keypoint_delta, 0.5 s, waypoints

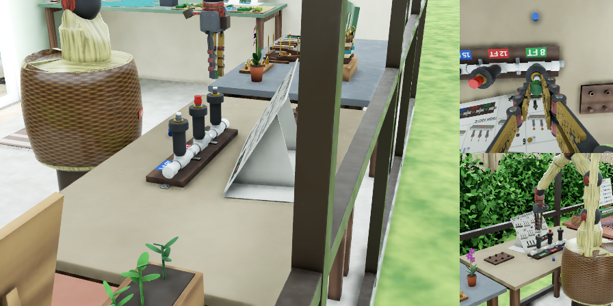R -49 405 1622, 0 100 0, 34 0 94, 18. Base. Camera 633, 0 38 92, 100 1 0

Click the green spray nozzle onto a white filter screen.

R500511501503500507498500492 B500500500
